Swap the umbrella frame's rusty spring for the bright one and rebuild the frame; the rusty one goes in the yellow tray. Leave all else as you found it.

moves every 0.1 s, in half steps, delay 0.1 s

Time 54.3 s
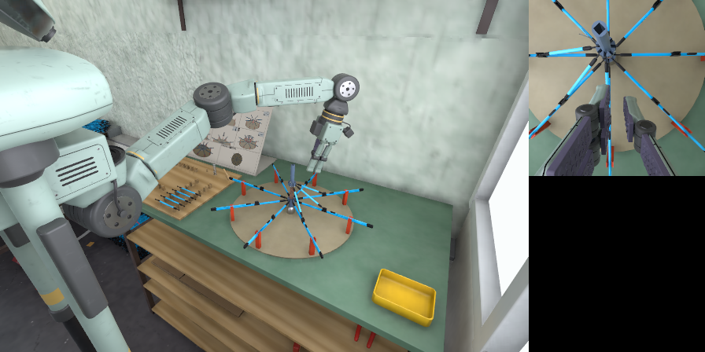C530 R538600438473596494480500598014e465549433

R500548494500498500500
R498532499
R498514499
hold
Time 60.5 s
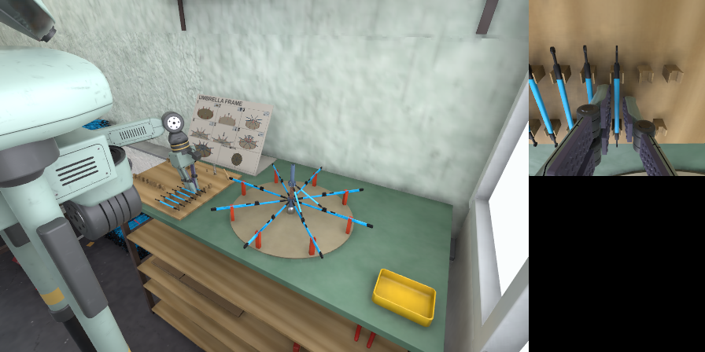C530 R432633463517598489555500584014e346582422

R500490500
R500476500
R505452497
R516436490502500501500
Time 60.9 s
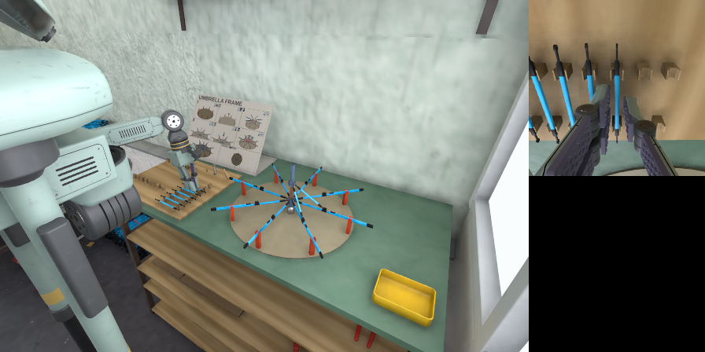C530 R432631463517598489555500584014e346581422

R542432473503500505500
R566438454505500510500
R589454440506500511500
R603470433508500512500
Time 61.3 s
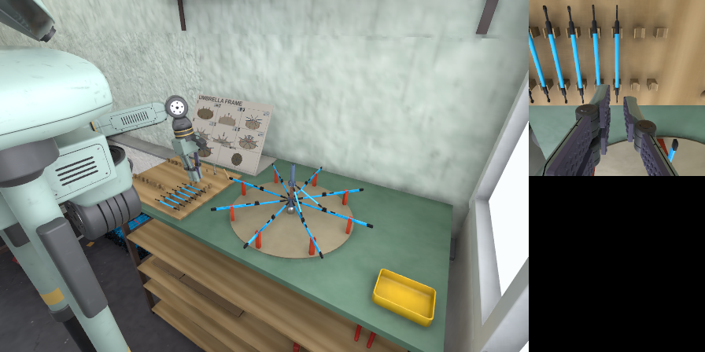C530 R440617458514599491555500584014e350571426

R611480427508500512500
R611486427508500512500
R610488429508500512500
R611488427508500512500
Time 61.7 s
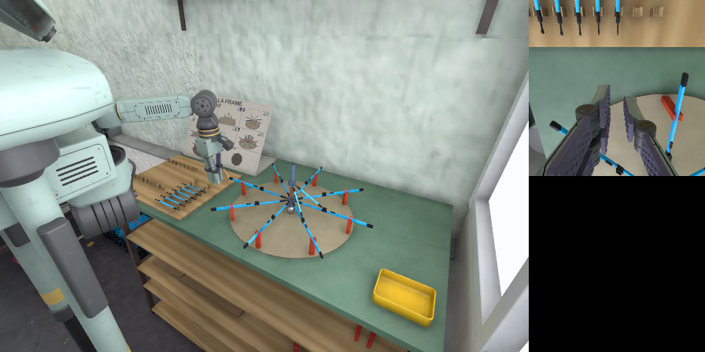C530 R464612442503600498555500584014e376556441

R611488427508500512500e649458542
R609488430508500512500e657484536
R613486428508500512500e666484522
R613488431508500512500e667474500
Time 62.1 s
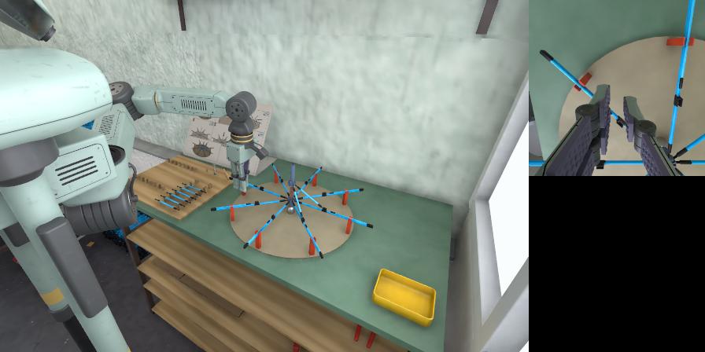C530 R487610427493600504555500584014e409549448

R613486437508500512500e662470482
R618488441509502514500e661478468
R613488455509502511500
R610488471508500509500
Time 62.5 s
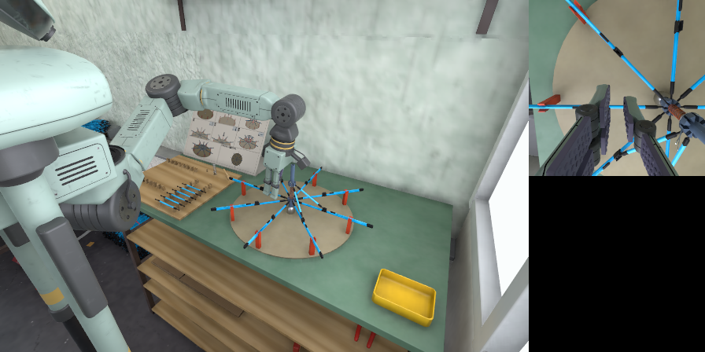C530 R511607414483598511555501584014e442545442

R597490505506500508500
R585496534506500505500
R562506551503500503500
R545516549
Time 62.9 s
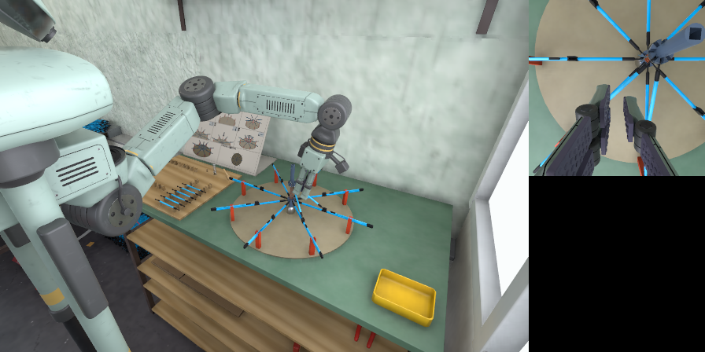C530 R529605415477596514554501584014e457546436

R525522535
R511522520
R501514508501502498500
R499506504
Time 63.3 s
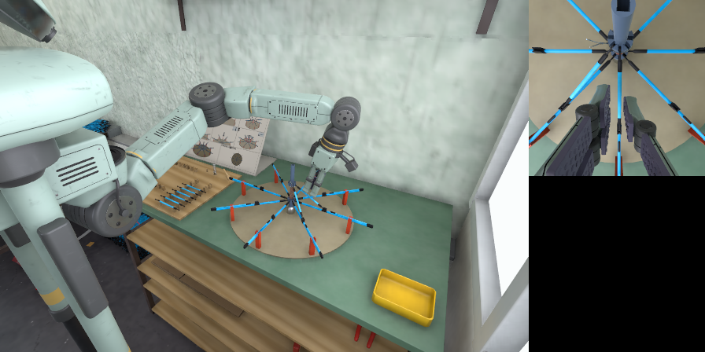C530 R535609422477596515554500584014e461550435

hold
hold
R499512502
R497524503500498500500
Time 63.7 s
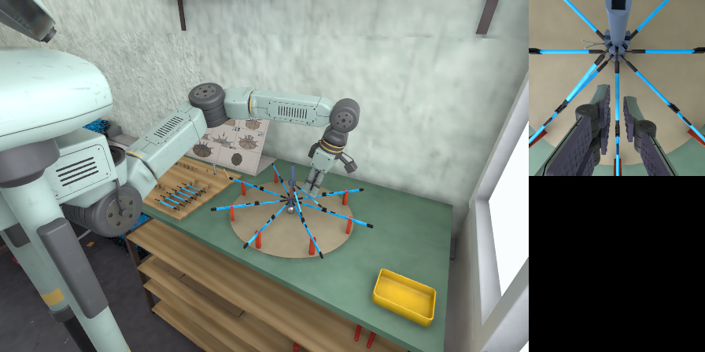C530 R535610422477596515555500584014e461550435

R496530505
R496526505
R496518502
R497512500500500500486
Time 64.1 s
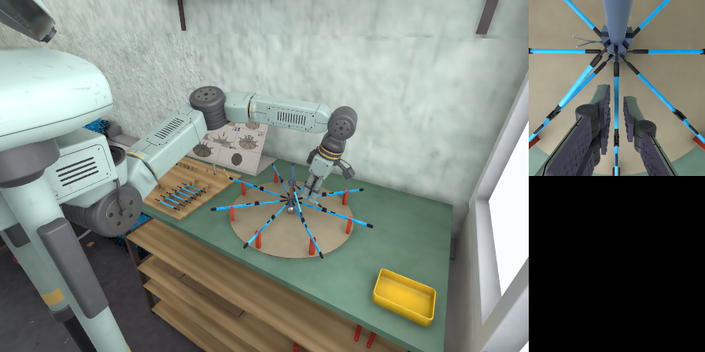C530 R534615423477596515554500584014e461552436

R499506502
hold
hold
R500500500
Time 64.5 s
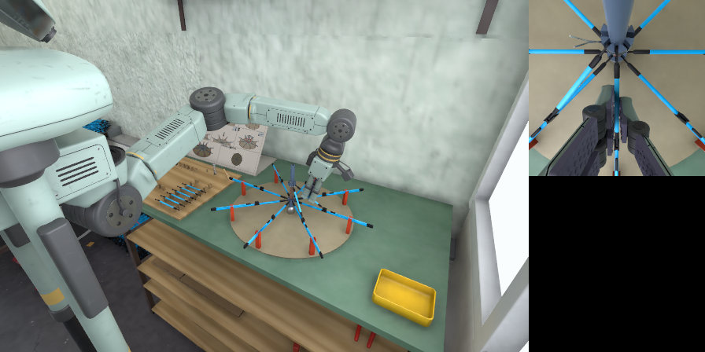C530 R534616423477596515554500584004e461552437

hold
R500498500
R501488498
R503474497
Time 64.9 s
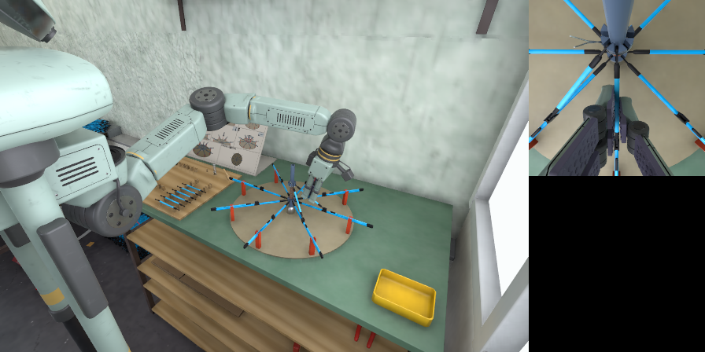C530 R534616423477596515554500584003e461552437

R511452494
R519436487
R517428480
R505436476498500499500
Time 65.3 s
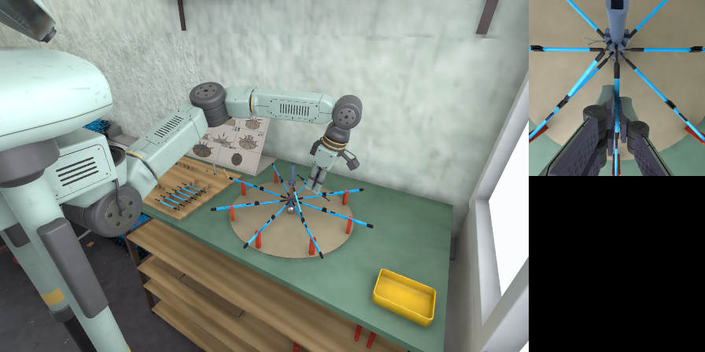C530 R537604421477596515554500584003e463547433

R473458476498500496500
R438478480495500493500
R404498488494500492500
R384510500492500491500
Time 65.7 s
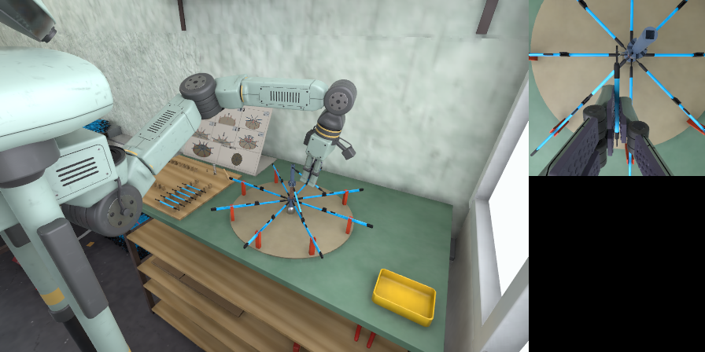C530 R526598416482597513554499584003e451542437

R372520519491500489500
R371522536489500488500
R379522554489500488500
R381522566489500488500
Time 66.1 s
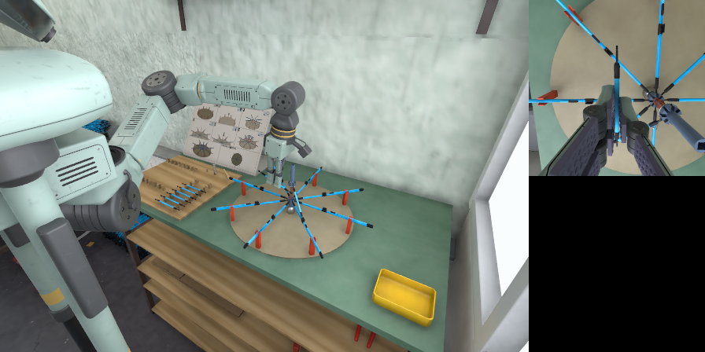C530 R504601421490599508555499584003e429543445

R383522576489500488500
R388522580491500489500
R391522580491500489500
R391522580492500488500
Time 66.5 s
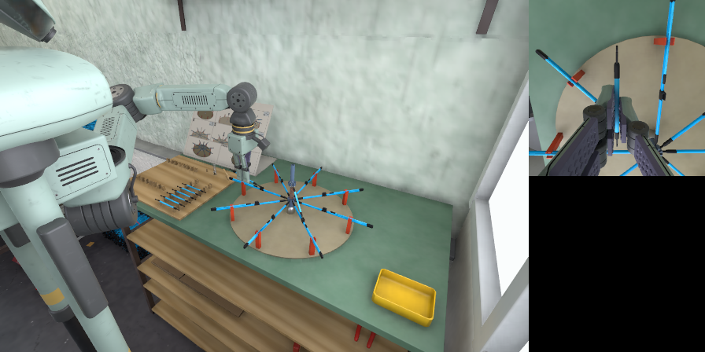C530 R480606437499600501555500584003e395552447

R389522579492500488500
R389522579492500488500
R393522577492500488500
R393528577492500491500
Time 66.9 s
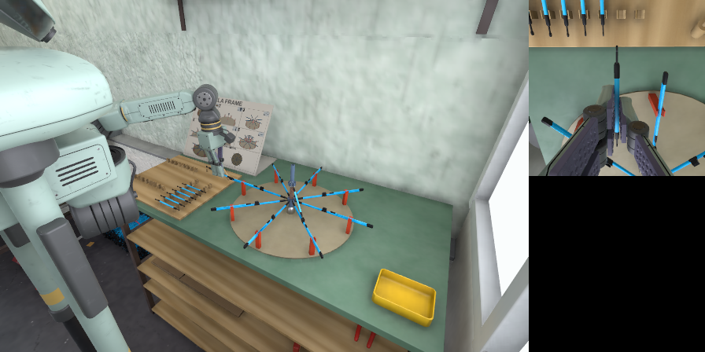C530 R458610453509599495555500584003e368565439

R400540572492500491500
R415550561494500492500
R442558542497500495500
R465560525500500497500
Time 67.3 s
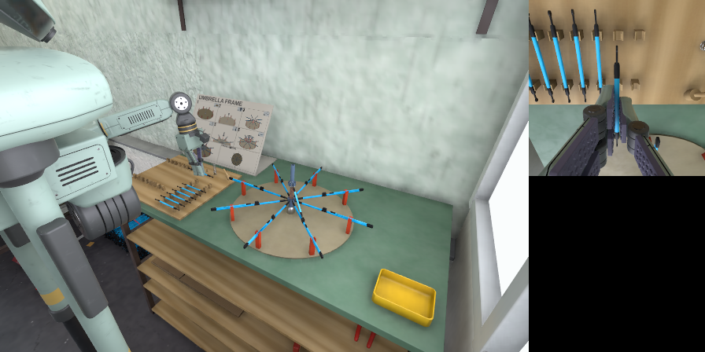C530 R437620467517598489555500584003e352580428

R485548511
R495530503500500500500
R500514500
hold
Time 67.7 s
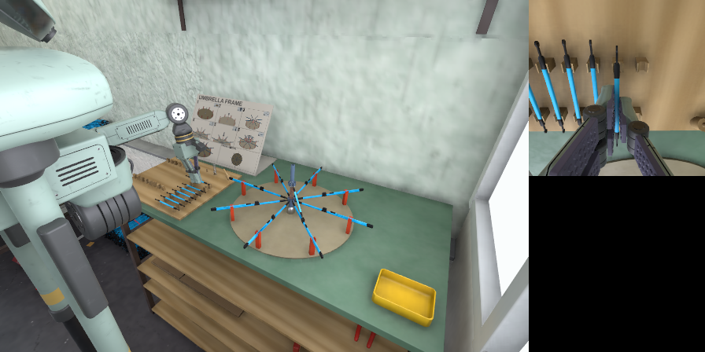C530 R435628469517598489555500583003e350584427

hold
hold
R502508501
R502518501500498500500
R502522501
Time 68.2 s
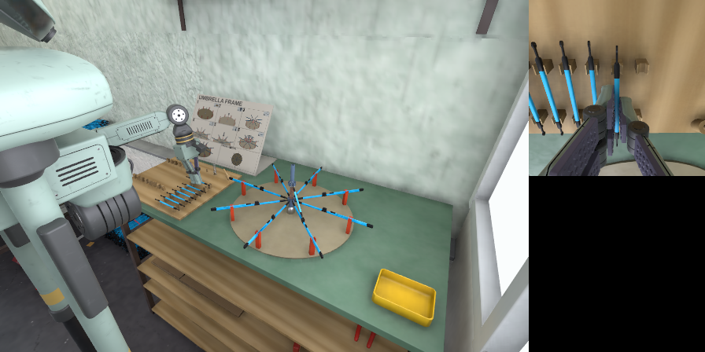C530 R436629469517598489555500584003e350584427

R500518500
R500514500
R500510500
hold
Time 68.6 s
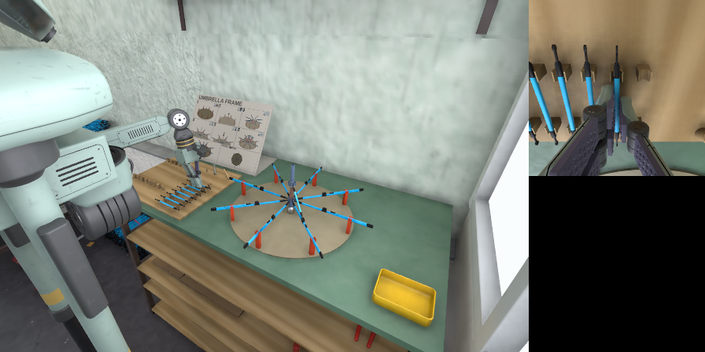C530 R436632469517598489554500584003e350586427

R500502500500500500510
R500500500500500500508
hold
hold
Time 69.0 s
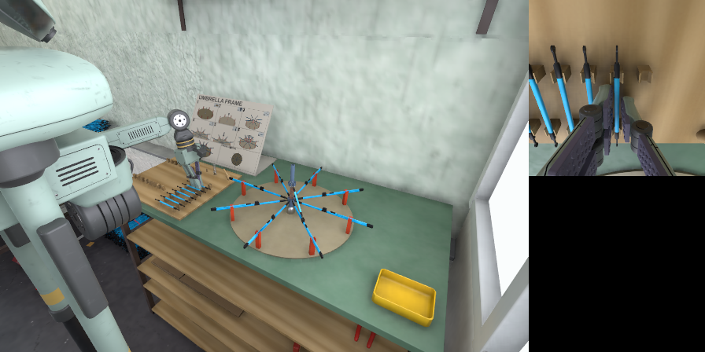C530 R436633469517598489554500584016e350587427

R500498500
R500490500
R501476498
R505454497502502501500
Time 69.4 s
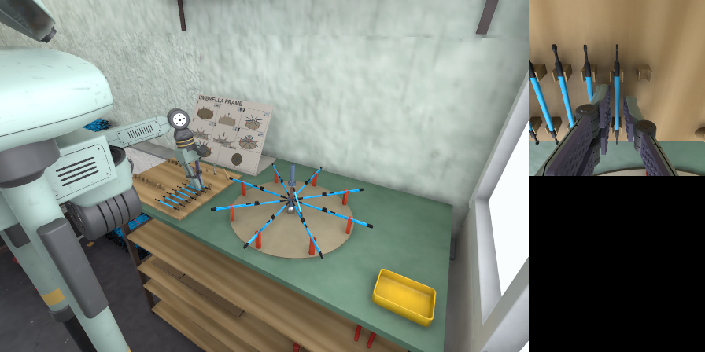C530 R436630469517598489554500584014e350585427

R514436491502506501500
R536432473503510505500
R561438455506516508500
R584454440509522511500
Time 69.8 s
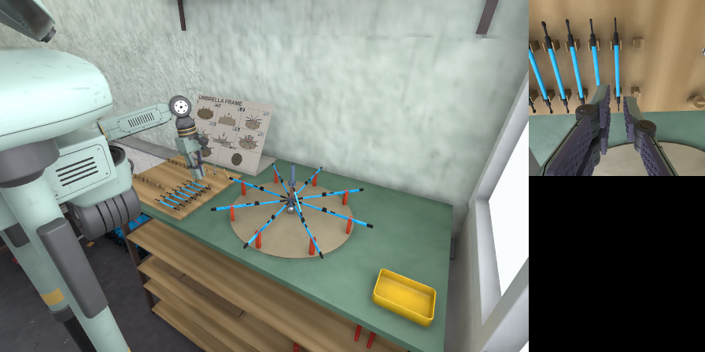C530 R441619465514599490559500581014e352579429

R593470433508526512500
R601480426511526512500
R601486426511526512500
R600486428512526510500
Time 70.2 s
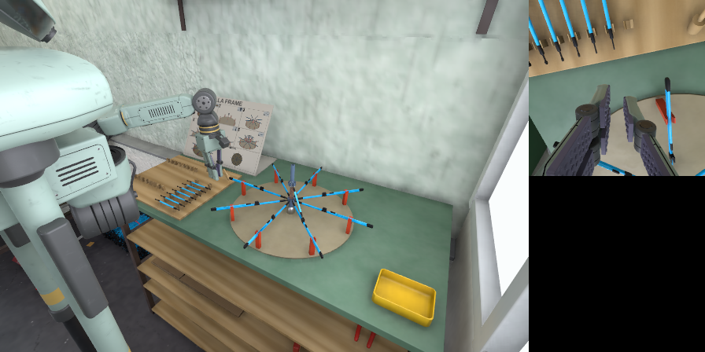C530 R463612449503600497574500568014e372566442

R600488428511528509500
R601488426512528508500
R603488428512528508500
R600486431515526507500
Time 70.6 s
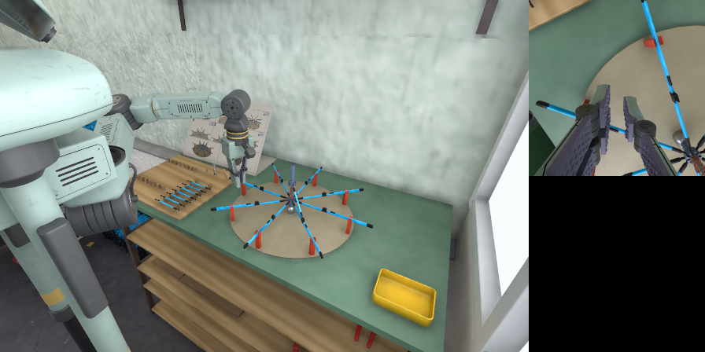C530 R483610434496600506586500552014e398557449

R600486431515526507500
R603486430515526505500
R606488433515528505500
R603488449513526503500
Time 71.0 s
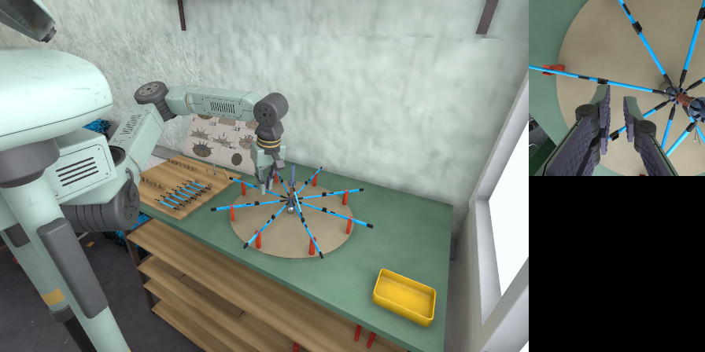C530 R502607422493598516593500537014e420551449

R598490463511522502500
R584500480510518501500
R565510493508514499500
R538518502506508500500
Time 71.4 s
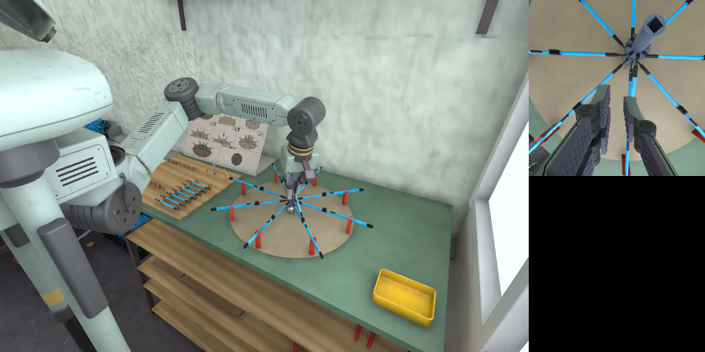C530 R522607415494596526598501522014e446547442

R517520502
R503514503
R499506502
hold
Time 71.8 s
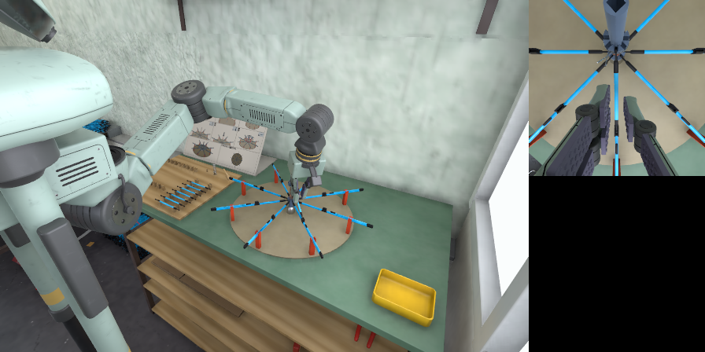C530 R524609415494596527598500521014e448549441

hold
R500512503
R500524503
R499530504e501520508
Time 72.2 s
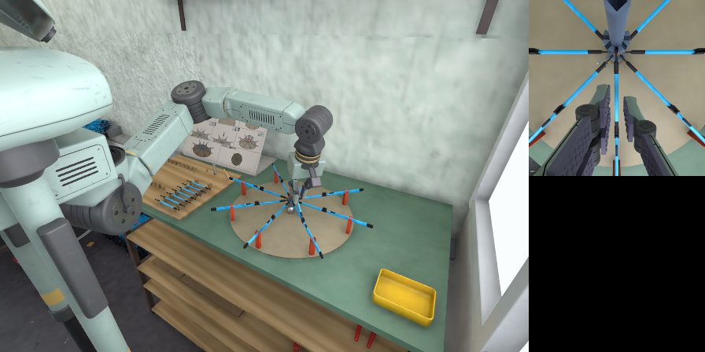C530 R524611415494596527598500521014e448549442

R499526504
R499520504
R499512502500500500486
R500506500
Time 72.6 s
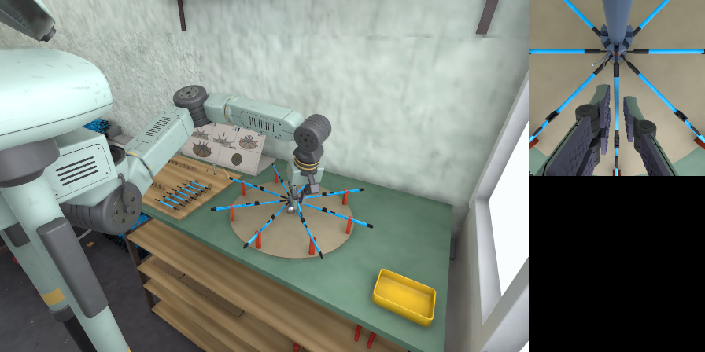C530 R524616416494596527598500521013e448552443

R500502500
hold
hold
hold
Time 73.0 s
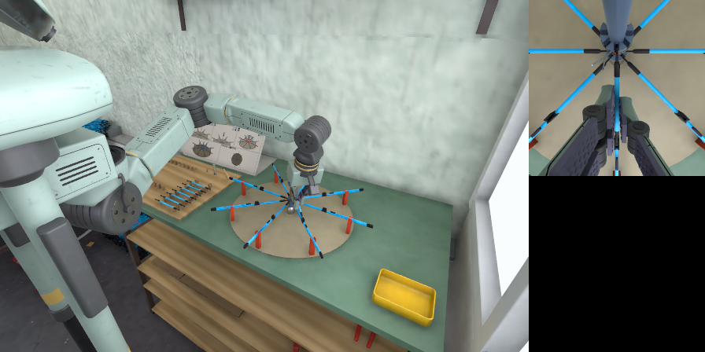C530 R524616416494596527598500521004e448553443

R500498500
R500490500
R500478497
R503462487
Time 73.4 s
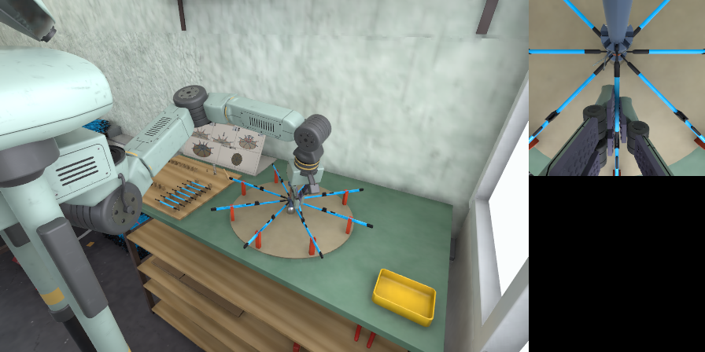C530 R524614416494596527598500521003e448552443

R504452474
R499458470498498499500
R490472478497494500500
R470486501494490500500
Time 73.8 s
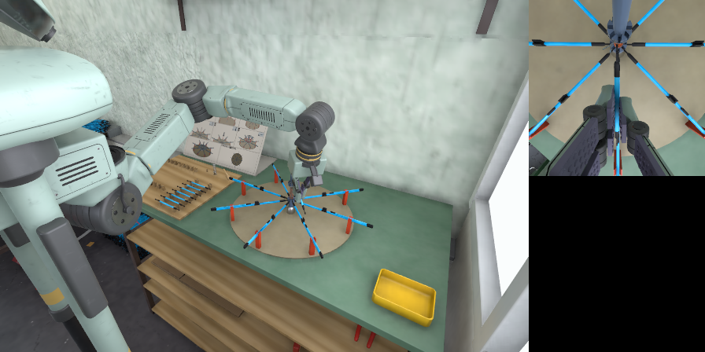C530 R523606411494596526598500522003e449548441

R449496525491486498500
R427504550488482495500
R414508563485478495500
R406510572484476497500
